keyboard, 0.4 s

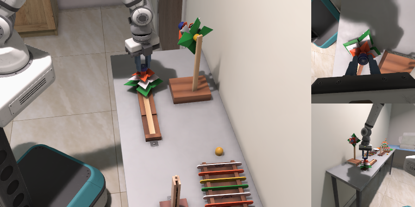R -41 919 1120, 1 100 0, 87 -1 50, 26. Base. Camera 1037, 0 70 71, 100 0 0

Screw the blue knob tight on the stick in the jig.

> e47 x4
